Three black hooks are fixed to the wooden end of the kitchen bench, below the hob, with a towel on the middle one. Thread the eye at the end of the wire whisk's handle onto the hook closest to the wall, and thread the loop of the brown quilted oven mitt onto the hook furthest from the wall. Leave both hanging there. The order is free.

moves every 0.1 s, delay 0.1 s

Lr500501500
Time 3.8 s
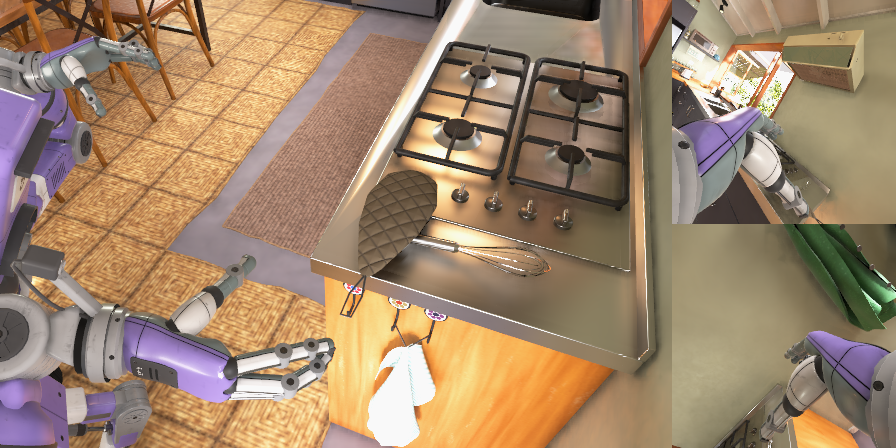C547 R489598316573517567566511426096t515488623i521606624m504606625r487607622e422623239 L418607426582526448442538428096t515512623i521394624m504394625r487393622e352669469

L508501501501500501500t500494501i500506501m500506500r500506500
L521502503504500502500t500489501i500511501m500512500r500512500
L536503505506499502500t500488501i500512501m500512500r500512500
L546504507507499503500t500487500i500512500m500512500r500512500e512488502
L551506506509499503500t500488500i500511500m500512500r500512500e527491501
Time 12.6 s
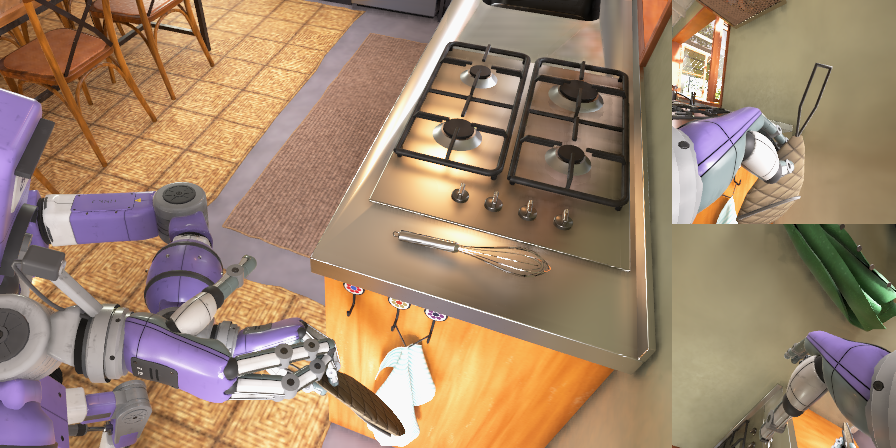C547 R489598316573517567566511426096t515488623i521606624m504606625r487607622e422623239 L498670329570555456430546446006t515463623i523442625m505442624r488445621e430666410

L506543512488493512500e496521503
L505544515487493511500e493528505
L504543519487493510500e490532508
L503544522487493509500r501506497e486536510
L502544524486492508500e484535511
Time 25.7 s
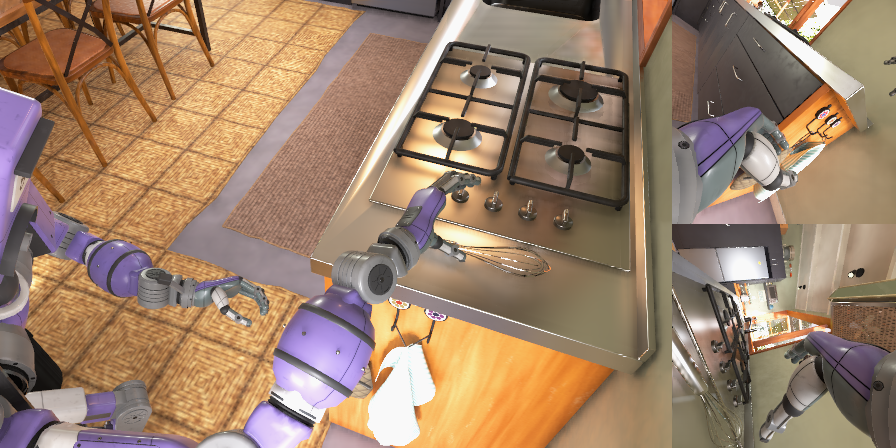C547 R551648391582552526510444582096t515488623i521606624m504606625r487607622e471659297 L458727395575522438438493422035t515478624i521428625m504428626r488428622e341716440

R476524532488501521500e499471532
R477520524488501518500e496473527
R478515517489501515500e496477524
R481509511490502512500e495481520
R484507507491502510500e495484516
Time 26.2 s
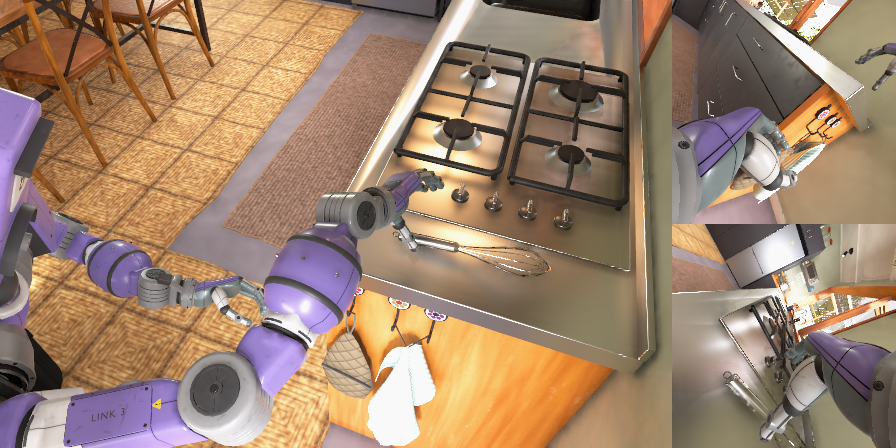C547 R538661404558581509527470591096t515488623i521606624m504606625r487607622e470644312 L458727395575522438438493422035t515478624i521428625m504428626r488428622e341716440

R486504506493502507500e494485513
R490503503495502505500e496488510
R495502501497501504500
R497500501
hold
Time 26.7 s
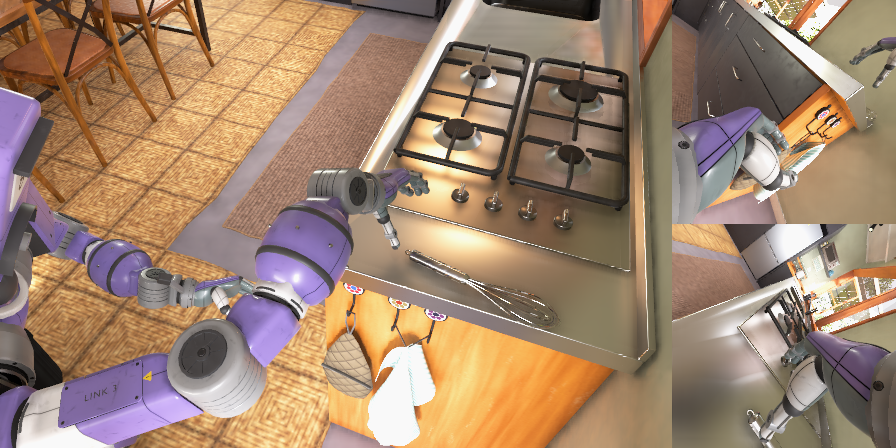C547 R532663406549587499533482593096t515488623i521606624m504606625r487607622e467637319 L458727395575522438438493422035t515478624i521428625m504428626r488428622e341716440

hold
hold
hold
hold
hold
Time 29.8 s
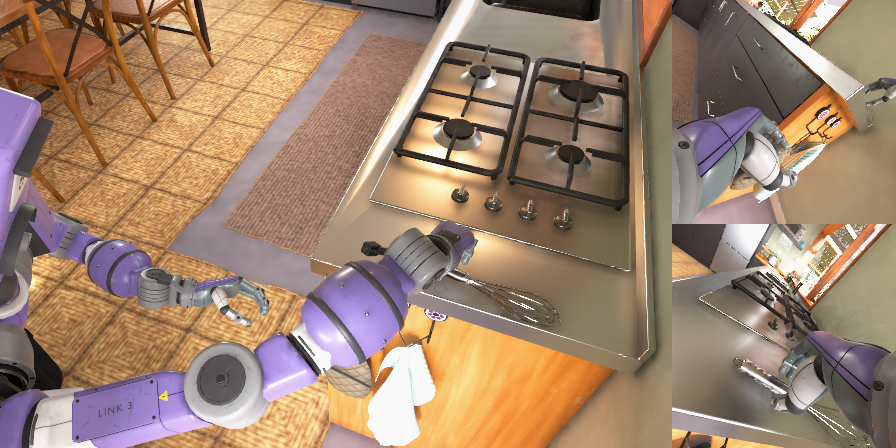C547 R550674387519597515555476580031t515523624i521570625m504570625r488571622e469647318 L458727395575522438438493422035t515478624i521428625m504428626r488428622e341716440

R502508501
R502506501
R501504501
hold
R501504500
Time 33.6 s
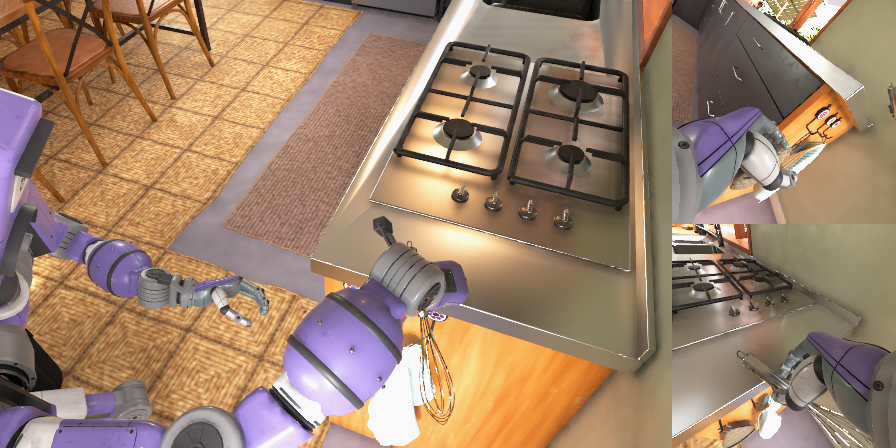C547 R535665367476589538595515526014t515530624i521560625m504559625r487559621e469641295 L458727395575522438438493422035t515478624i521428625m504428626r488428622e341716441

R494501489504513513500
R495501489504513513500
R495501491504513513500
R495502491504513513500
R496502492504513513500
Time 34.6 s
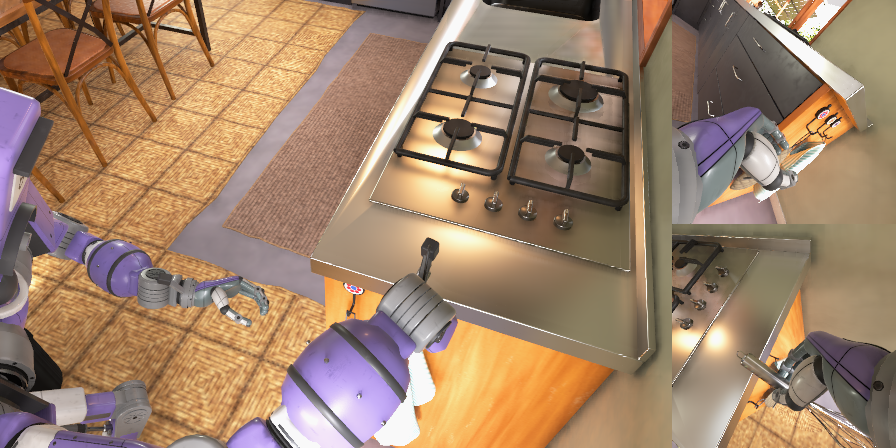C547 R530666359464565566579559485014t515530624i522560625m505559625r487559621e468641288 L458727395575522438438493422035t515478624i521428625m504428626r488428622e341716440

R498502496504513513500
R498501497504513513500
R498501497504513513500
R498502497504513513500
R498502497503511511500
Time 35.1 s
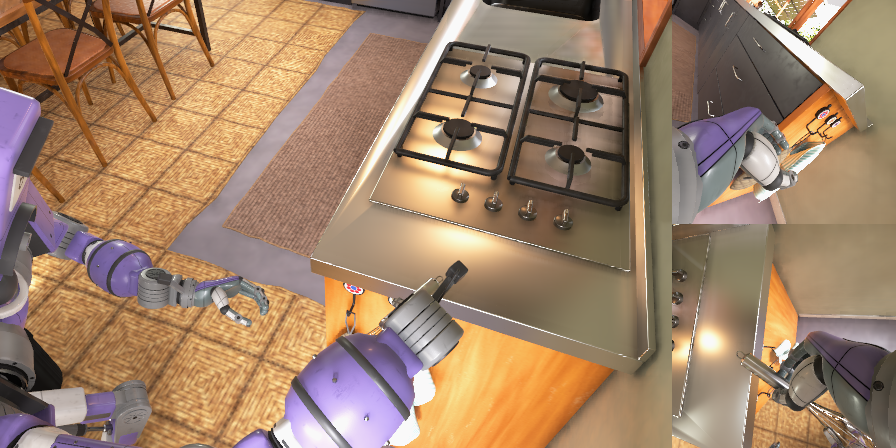C547 R529666358468551580557578474014t515530624i522560625m505559625r487559621e468643286 L458727395575522438438493422035t515478624i521428625m504428626r488428622e341716440

R498501498502508508500e498499495
R499500499501504504500
Rt499527490m500489495r500498500
R500500500500500500500
hold
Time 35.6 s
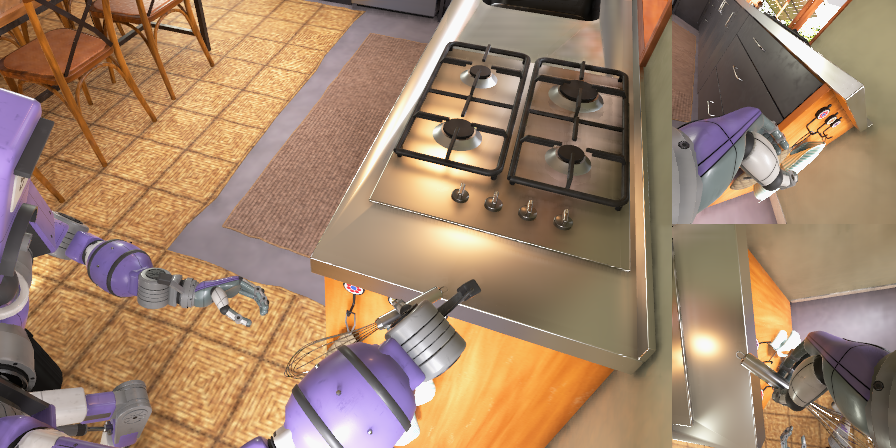C547 R528667357472544585543585470014t515530624i522560625m504559625r487560622e468643285 L458727395575522438438493422035t515478624i521428625m504428626r488428622e341716440

Ri499486495r501496499
R500503500e501507500 L500503500e496508492
R500509500e503517501 L500509500e491519483
R501515500500500501500e504525501 L499515499e490526479
R501519501e505530501 L500519500e491529479
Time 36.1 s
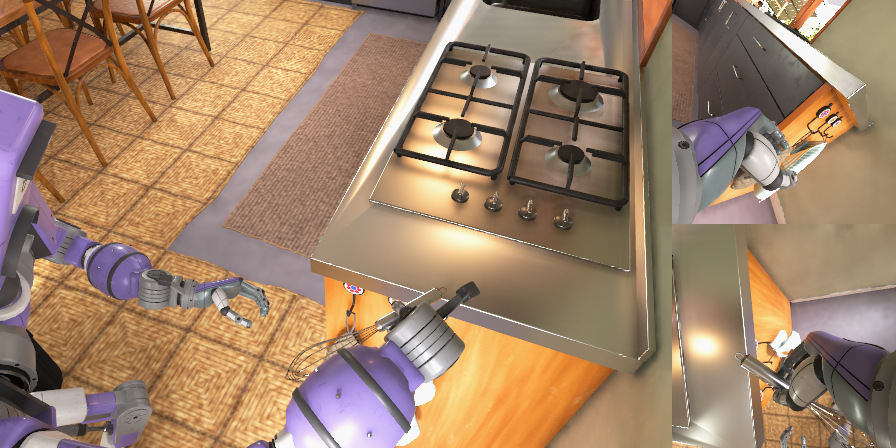C547 R528669357472544585543585470014t514530624i522560625m504559625r488560622e468647284 L458729395575522438438493422035t515478624i521428625m504428626r488428622e340720437

R500523501e505534500 L500523500e492531479
R500528500e505537499 L500527500e492532478
R501526500t501527489m501489494e505534499 L500525500499500501500e494529482
R501523500e505531500 L500523500e497527487
R500520500e505529500 L500520500e498525490
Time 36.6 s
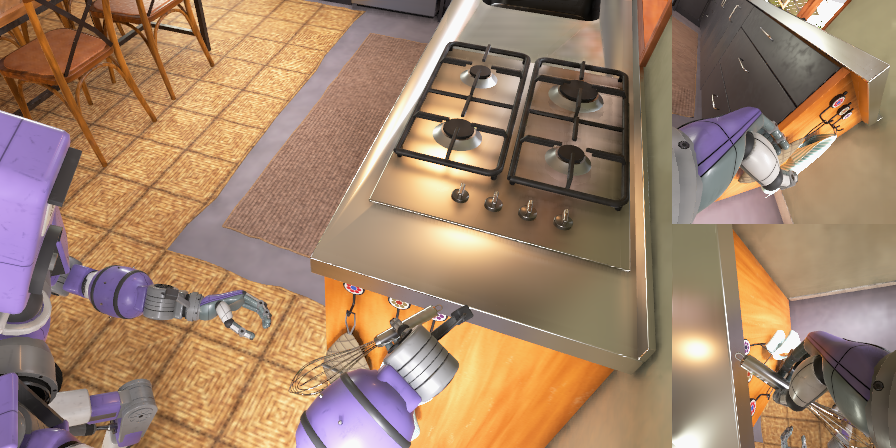C547 R529682357472544585543585470014t514530624i522559625m504559625r488560622e471665284 L458742395575522438438492422035t515478624i521428625m504428626r488428622e335736426

R500520500e505528500 L500520500e498525490
R500521500e505529500 L500522500e498525490
R500520500e505528500 L501520500e499524492
R500520500e505528500 L500520500e499524492
R500518500e505526500 L500519500e499523493
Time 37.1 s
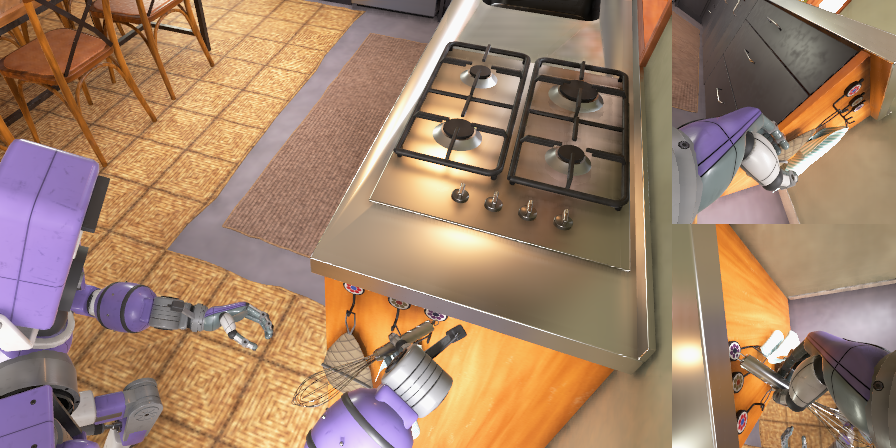C547 R529694357472544585543585470014t514530624i522559625m505559625r488560622e474681284 L458753395575522438438492422035t515478624i521428625m504428626r488428622e334750421

R500520501e505527501 L500520500e499523493
R500519501t502527490i498487495r500496498e505527501 L500519500e499523493
R500519500e505527501 L500519500e499523492
R500518499e505527501 L500519500e499523492
R499519500e505527501 L500519500e499522492
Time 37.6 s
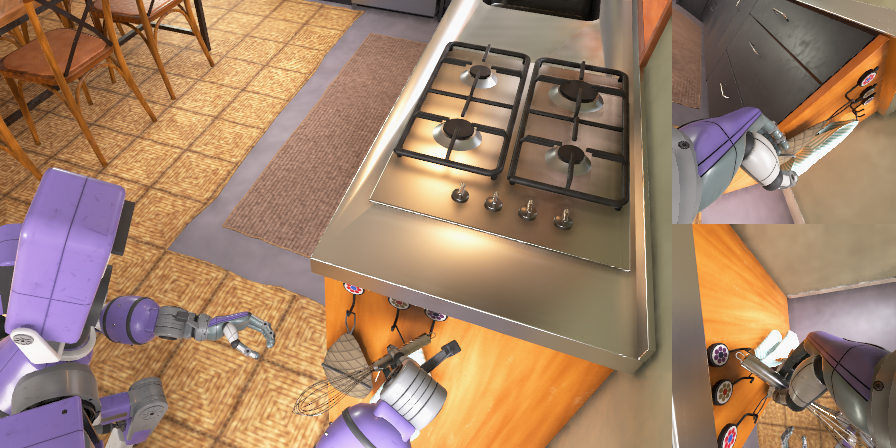C547 R529704357472544585543585470014t515530624i520560625m505559625r488559621e477696284 L458764395575522438438492422035t515478624i521428625m504428626r488428622e334762417

R499519500r500498500e505527501 L500519500e499522492
R500519500e505528501 L500520500500500499500e499522491
R500518499e505528502 L500519500e499522490
R499517500e505527503 L500517500e499521489
R498514500r501496499e505525503 L500515500e500519490
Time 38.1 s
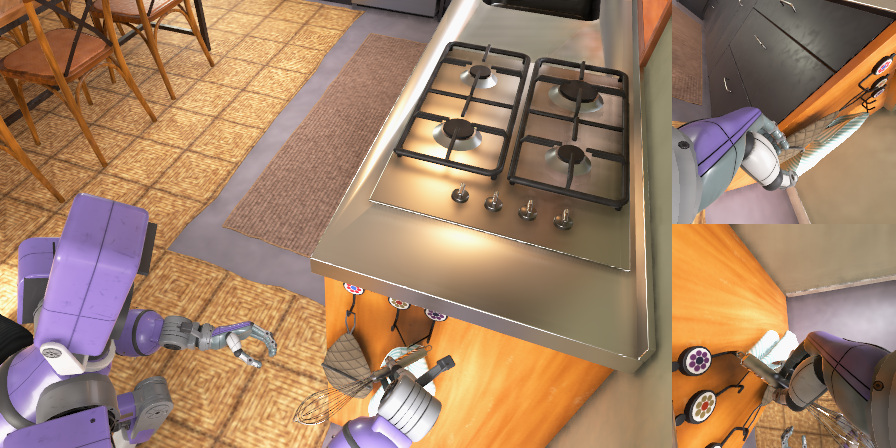C547 R529715357472544586543585470014t515530624i520560625m505559625r487559622e479711284 L458775395575522438438492422035t515478624i521428625m504428626r488428622e333774413

R499510500500500500500e504520504 L500511499e500515490
R500504500e502512504 L500505500e499507490
R499501500e501506503 Le499502493
hold
L500501500501500500500
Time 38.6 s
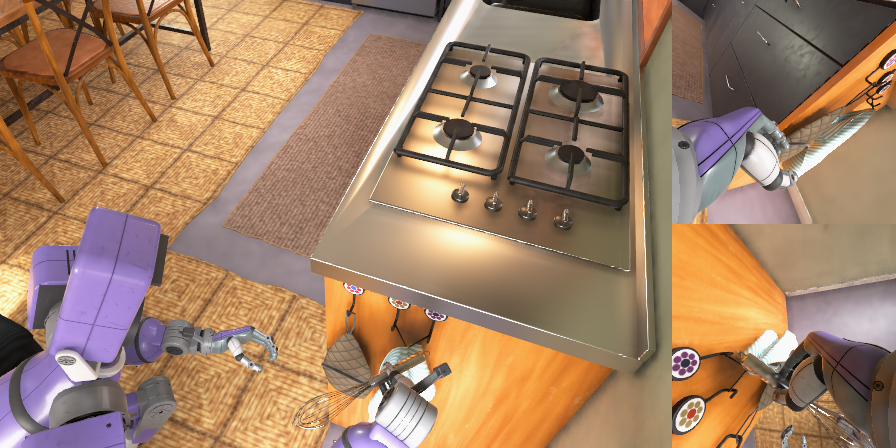C547 R528719357473544586543585470014t515530624i520560625m505559625r488558622e481720286 L458779395575522438438492422035t515478624i521428625m504428626r488428622e333780408

hold
hold
R502501503501499500500
R503502507504498501500
R505504512507496503500
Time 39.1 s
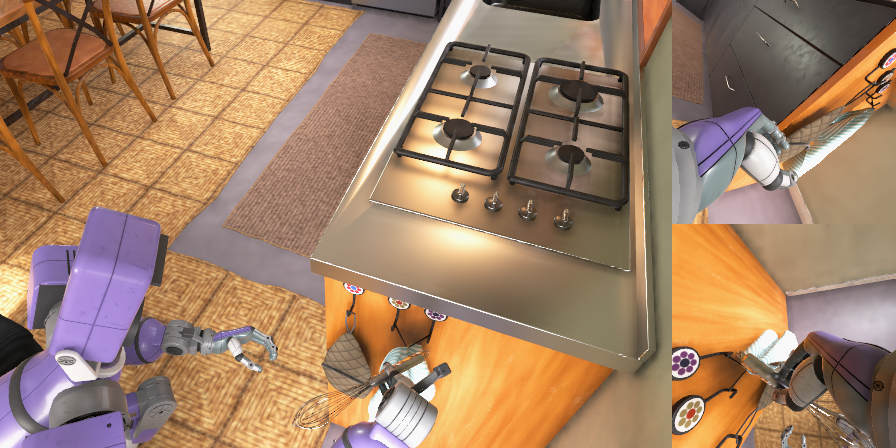C547 R528719357472543586543585471014t515530624i520560625m505559625r488558622e481720287 L458779395575522438438493422035t515478624i521428625m504428626r488428622e333780407

R507505516508495504500
R507506516507496503500 L500500500
R505506513506497502500
R504506509504498501500
R503506506
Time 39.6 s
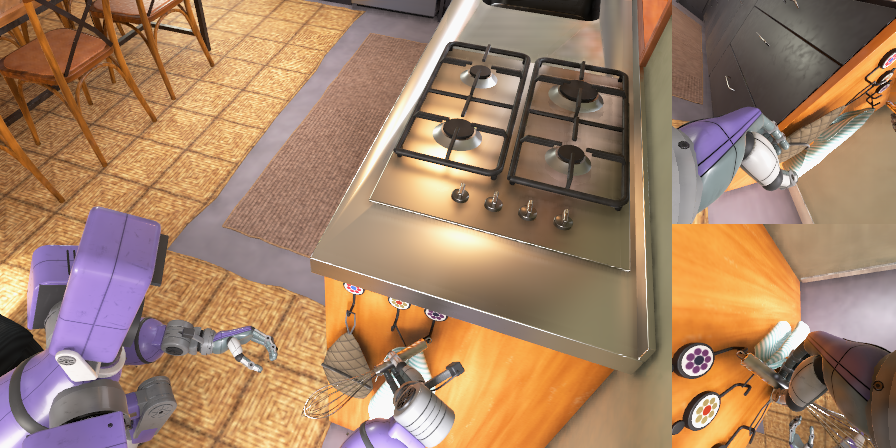C547 R531721365463531588540590485014t515530624i520560625m505559625r488558622e482723293 L458779395575522438438493422035t515478624i521428625m504428626r488428622e333781407

R501505503
R500504502
R500502501
hold
hold
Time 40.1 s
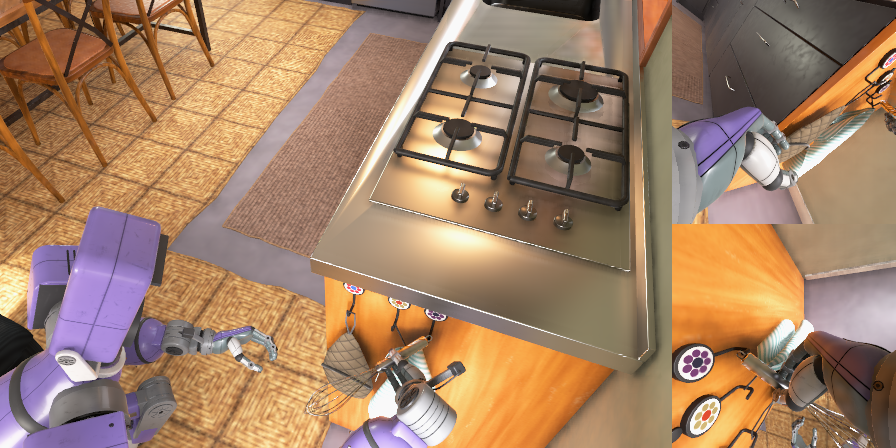C547 R532724367463529588540591487014t515530624i520560625m505559625r488558622e482724294 L458779395575522438438493422035t515478624i521428625m504428626r488428622e333780407

R500501500
R500502501501499501500
R500503501502499502500t500527490r500497499
R500504501
R501504501
R501504501
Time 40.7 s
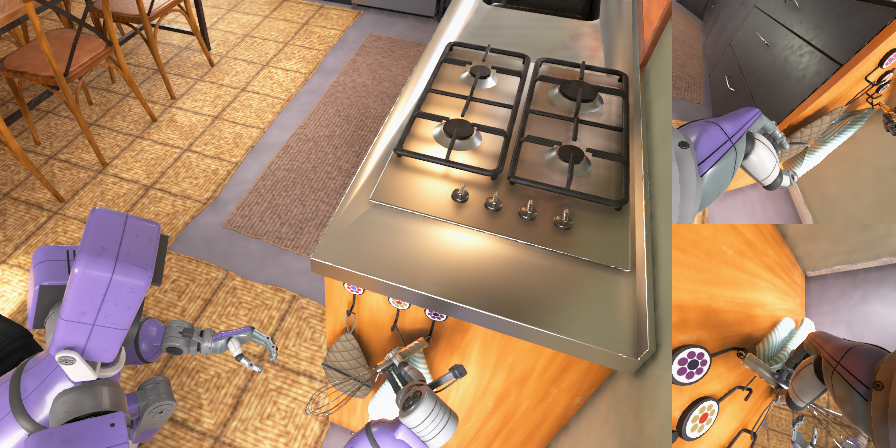C547 R532725367462527588539592489014t515530624i520560625m505559625r488559622e482725294 L458779395575522438438493422035t515478624i521428625m504428626r488428622e333780407

R500505501
R500505501
R501506501
R501506500501499499500
R501506500501498497500
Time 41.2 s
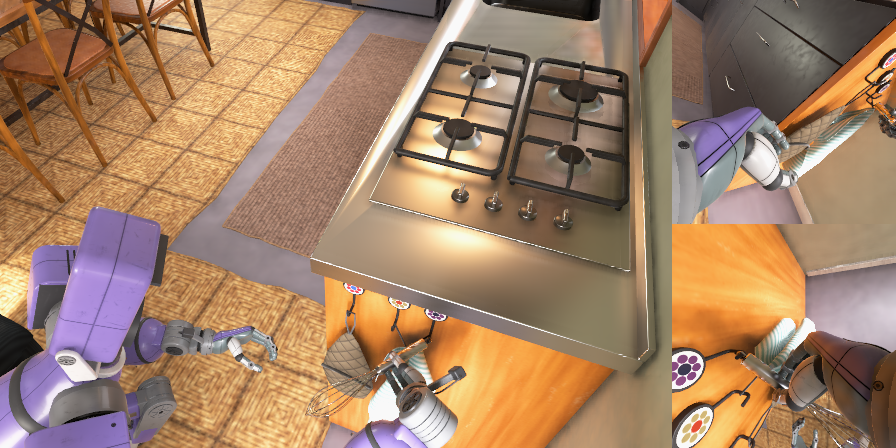C547 R532728368461527588539591489014t515530624i520560625m505559625r488559622e482726294 L458779395575522438438493422035t515478624i521428625m504428626r488428622e333780407

R502505499502498496500
R502505499502498496500
R502505500503497496500
R502506500503497495500
R502506500503497495500
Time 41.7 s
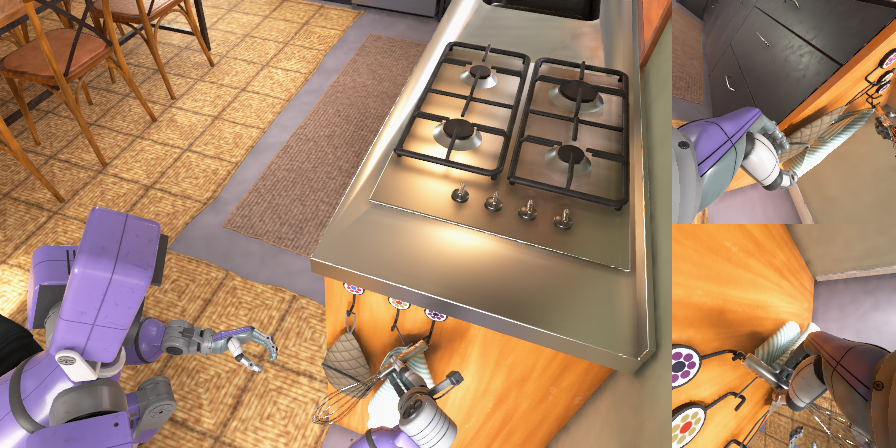C547 R533731368459526588546588495014t515530624i520560625m505559625r488559622e481729293 L458779395575522438438493422035t515478624i521428625m504428626r488428622e333780407

R503505499503497495500
R503505500504497495500
R503505500504497495500
R503505500504497495500
R503505500505497494500t500527490i501488496r500496499
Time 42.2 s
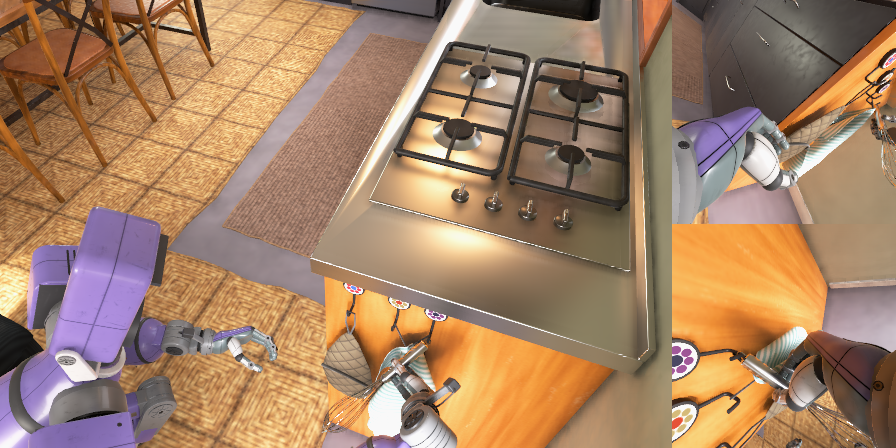C547 R535734368457524587555583504014t515530624i520560625m505559625r488559622e480732292 L458779395575522438438493422035t515478624i521428625m504428626r488428622e333780407

R504506501505497494500
R504505501505497495500
R503504501505497495500
R503505501505497495500
R503505501505497495500
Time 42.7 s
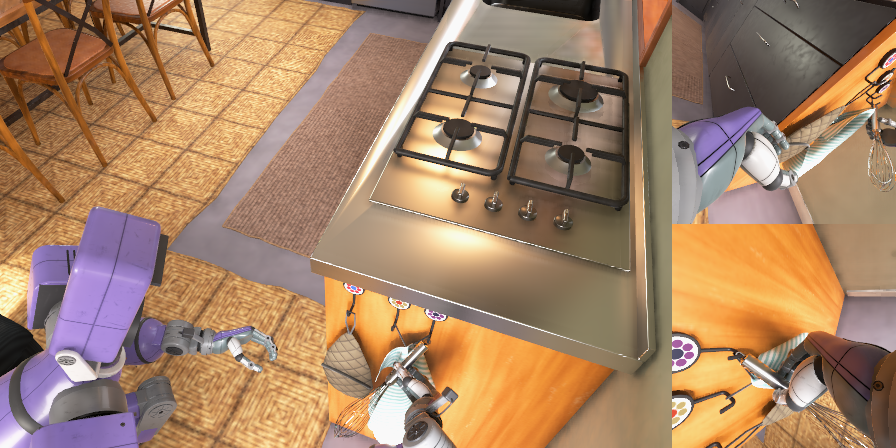C547 R536736368454521586563576515014t515530624i522560625m505559625r487559622e479735292 L458779395575522438438493422035t515478624i521428625m504428626r488428622e333780407

R503505502505497495500
R503505502505498495500
R503505502505498495500i499489496r501495498
R504505502506498495500
R504505503506498495500
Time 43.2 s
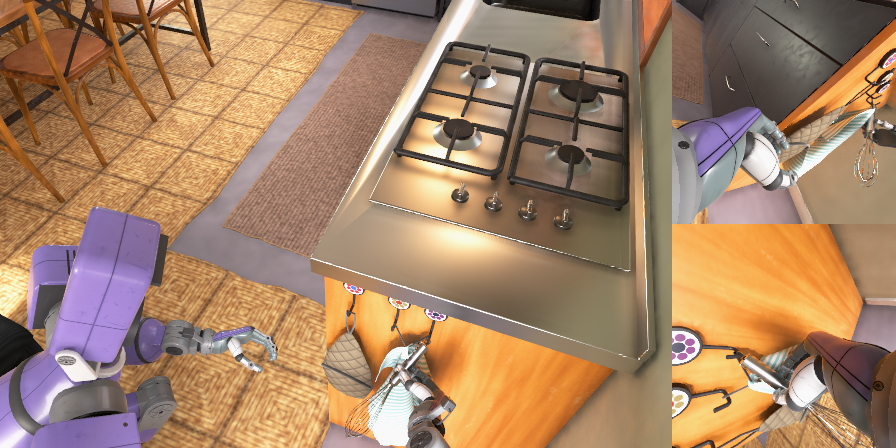C547 R538738369451517586569568526014t515530624i522560625m505559625r487559622e478739293 L458779395575522438438493422035t515478624i521428625m504428626r488428622e333780407

R503504503505498495500t503529489i498485494m500490497
R503504503504498495500
R504504503504499495500
R504504503505499495500
R503504503505499495500
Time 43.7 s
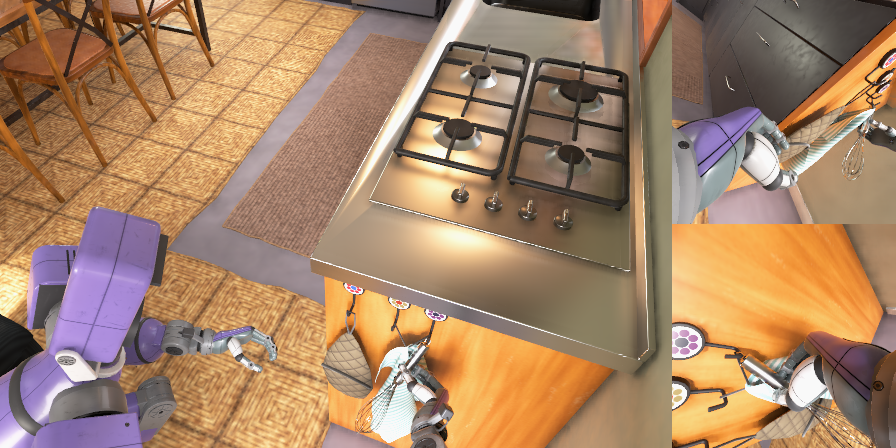C547 R540740370450514586574558534014t515530624i520559625m505559626r488559622e478741295 L458779395575522438438493422035t515478624i521428625m504428626r488428622e333780407

R503504504504500495500
R503503503503501495500
R503503503503501495500
R503503504503501495500
R503503504503501495500
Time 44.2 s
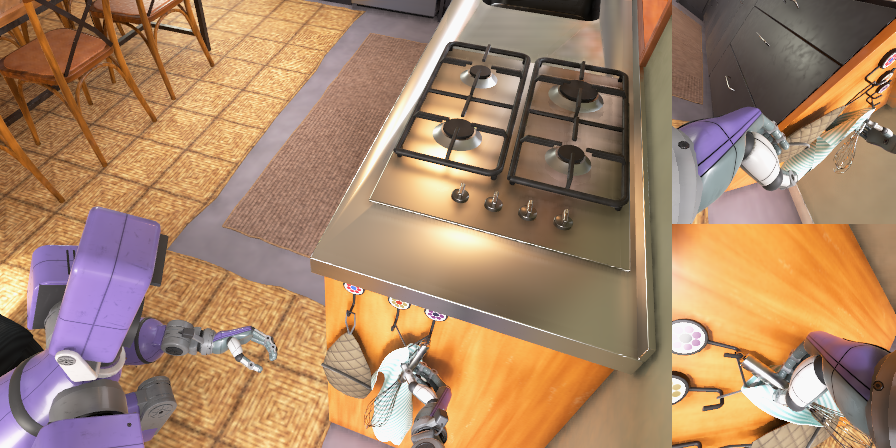C547 R542742372452512587580547538014t515530624i520559625m505559626r488559622e476744297 L458779395575522438438493422035t515478624i521428625m504428626r488428622e333780407

hold
hold
hold
hold
hold
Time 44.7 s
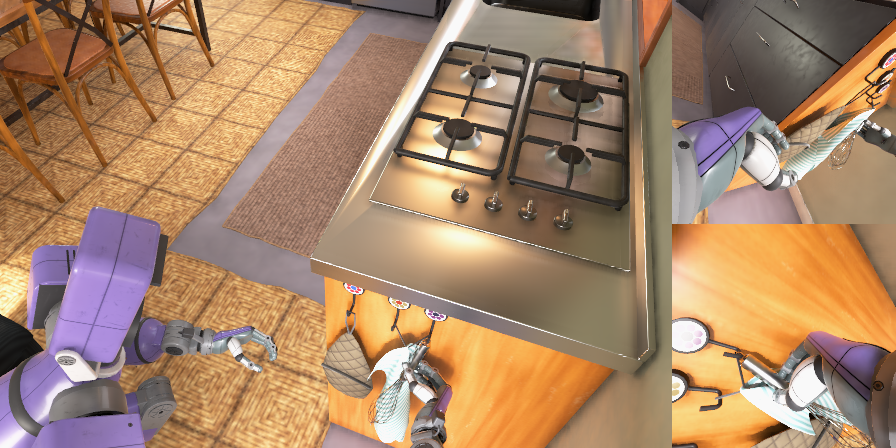C547 R542742373453512587582543538014t515530624i520559625m505559626r488559622e476746297 L458779395575522438438493422035t515478624i521428625m504428626r488428622e333780407

hold
hold
hold
hold
hold
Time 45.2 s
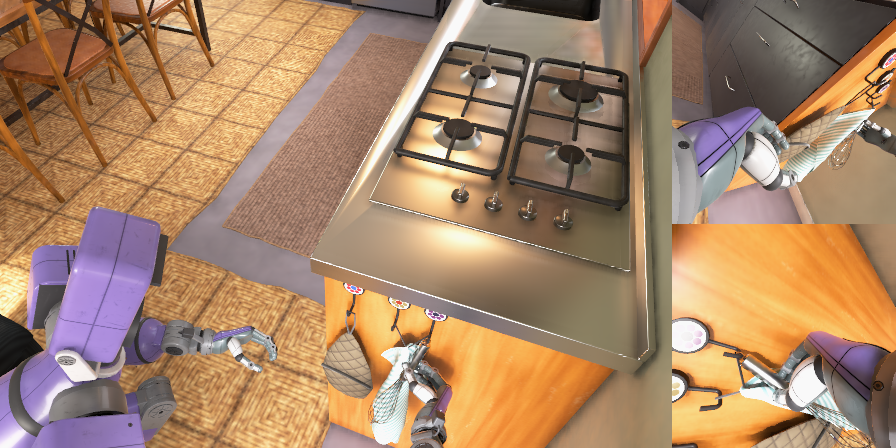C547 R542742373453512587582543538014t515530624i520559625m505559626r488559622e476746297 L458779395575522438438493422035t515478624i521428625m504428626r488428622e333780407

hold
hold
hold
hold
hold
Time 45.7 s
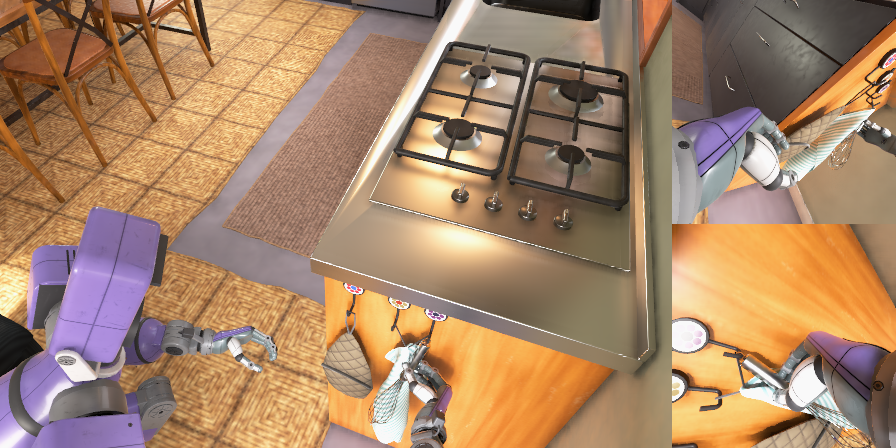C547 R542742373453512587582543538014t515530624i520559625m505559626r488559622e476746297 L458779395575522438438493422035t515478624i521428625m504428626r488428622e333780407

hold
hold
hold
hold
hold
hold
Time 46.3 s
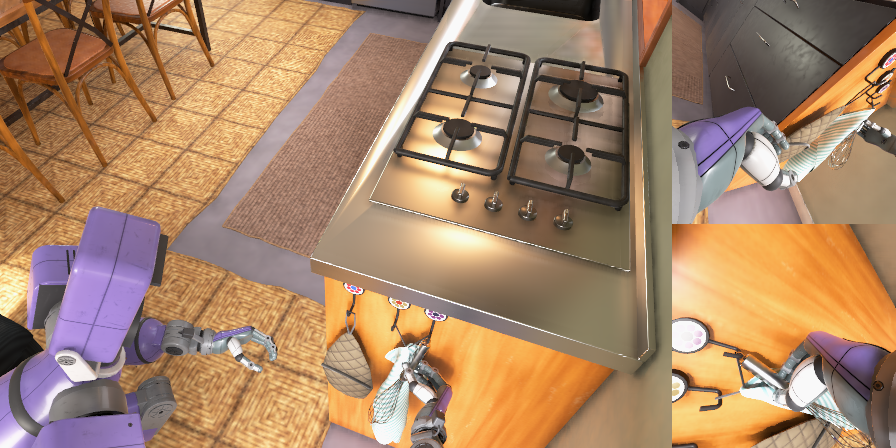C547 R542742373453512587582543538014t515530624i520559625m505559626r488559622e476746297 L458779395575522438438493422035t515478624i521428625m504428626r488428622e333780407

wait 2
Rt503528490i500487495m500492496r500496498
Rt502513496i501499499m499502499r500505500
Rt501492500i501516501m499516500r500515500
Rt500481500i500520501m500521500r499520500
Rt500477501i500522500m500519500r500516499
Rt500485500i500512499r500511499
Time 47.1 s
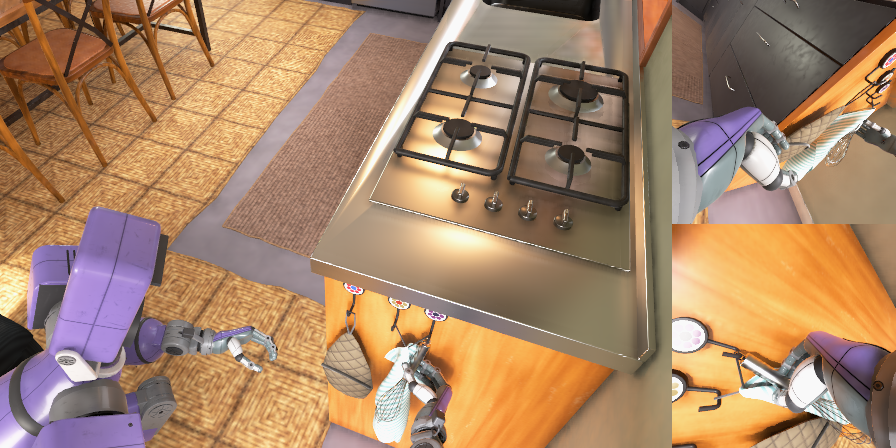C547 R542743373453512587582543538032t515524624i521572626m504572626r487572623e476746297 L458779395575522438438493422035t515478624i521428625m504428626r488428622e333780407

Rt500495500i500505500
hold
Rt500501500
Ri500499500
R501500500
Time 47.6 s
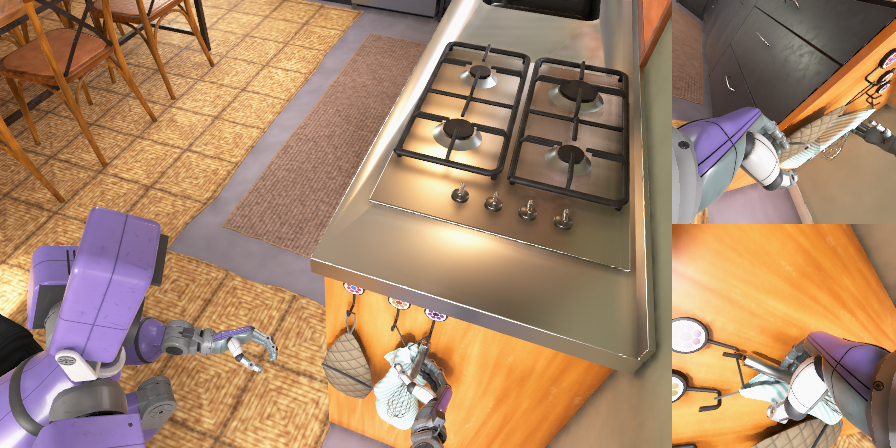C547 R542743373453512587582543538058t515510624i521584626m504583626r487583622e476746297 L458779395575522438438493422035t515478624i521428625m504428626r488428622e333780407

R501500499
R501500498
R503499495
R506499490
R512499480
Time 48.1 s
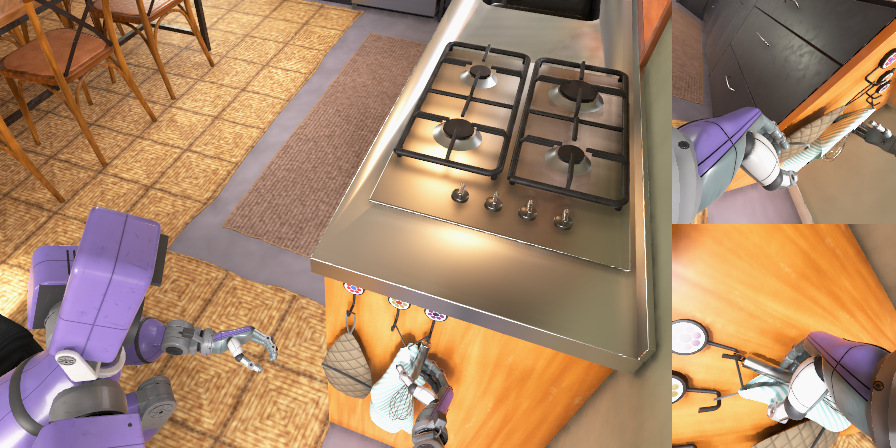C547 R543742372453512587582543538057t515511624i521583626m504583626r487583622e476745297 L458779395575522438438493422035t515478624i521428625m504428626r488428622e333780407

R515499473
R515498470
R510497469
R499496468
R491495468
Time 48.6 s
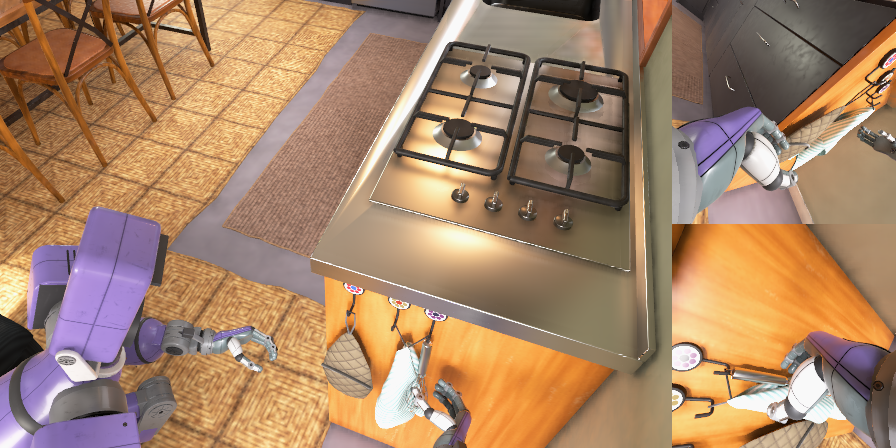C547 R550742358453512587581543538057t515511624i521583626m504583626r487583622e479738296 L458779395575522438438493422035t515478624i521428625m504428626r488428622e333780407

R487494469e490505471
R485493469500499500500
R484494469
R487495474
R493497486
